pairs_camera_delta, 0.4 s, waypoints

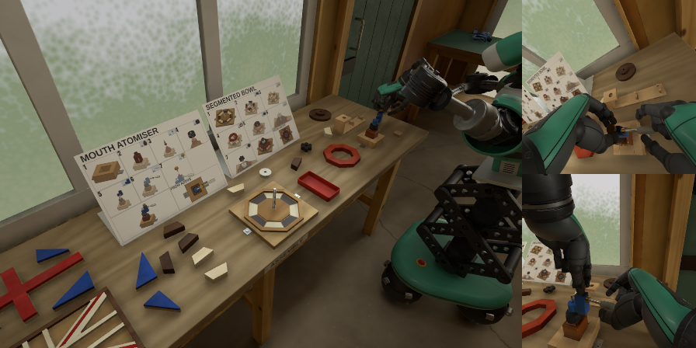R 568 -289 1407, -75 63 21, -57 -77 28, 15, tips 15 26 124, 15 68 126, 6 44 74, -10 40 66, -22 40 60. L 526 -288 1358, -1 78 62, 91 27 -32, 13, tips 16 -31 124, 24 -58 125, 7 -60 126, -10 -40 65, -21 -39 59. Base. Camera 789, 1 -78 -63

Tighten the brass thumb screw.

R: position x=+0 y=-1 z=+0 rotation rx=+0.1 ry=-0.4 rz=-0.3 grip=-1 thumb thumb_x=+1 thumb_y=-1 thumb_z=+0 index index_x=+0 index_y=+0 index_z=+0 middle middle_x=+0 middle_y=+0 middle_z=+0 ring ring_x=+0 ring_y=+0 ring_z=+0 little little_x=+0 little_y=+0 little_z=+0 | L: position x=+0 y=+1 z=-2 rotation rx=+0.0 ry=+38.9 rz=+31.1 grip=-13 thumb thumb_x=+1 thumb_y=-16 thumb_z=-5 index index_x=-1 index_y=+5 index_z=-2 middle middle_x=-1 middle_y=+10 middle_z=-4 ring ring_x=+0 ring_y=+0 ring_z=-5 little little_x=+1 little_y=-1 little_z=-4 | base forward=+0 left=+0 turn_left=+0.0
